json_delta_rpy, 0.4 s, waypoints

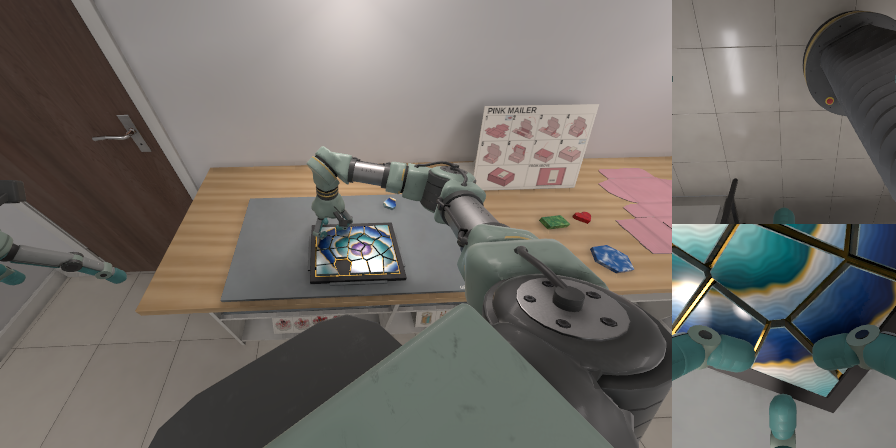R 524 -275 37, -1 -1 -100, 54 84 -2, 39, tips 0 -28 132, 25 13 132, -24 13 132. L 395 221 316, 0 0 -100, 0 -100 0, 142, tips 0 82 147, 71 -41 147, -71 -41 147. Base. Head -31 48. Camera 94 -41 612, 57 -34 -75, -51 -86 0

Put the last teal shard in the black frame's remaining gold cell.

{"right": {"position": {"x": 3.9, "y": -153.3, "z": 18.4}, "rotation": {"roll": 0.1, "pitch": -0.4, "yaw": 3.0}, "grip": 0.34, "thumb": {"thumb_x": 0.0, "thumb_y": -3.7, "thumb_z": 0.0}, "index": {"index_x": 3.3, "index_y": 2.1, "index_z": -0.3}, "middle": {"middle_x": -3.8, "middle_y": 2.3, "middle_z": -0.2}}, "left": {"position": {"x": -0.3, "y": -0.7, "z": 0.3}, "rotation": {"roll": 0.1, "pitch": -0.1, "yaw": 0.0}}, "head": {"pan": 0.1, "tilt": 0.0}}
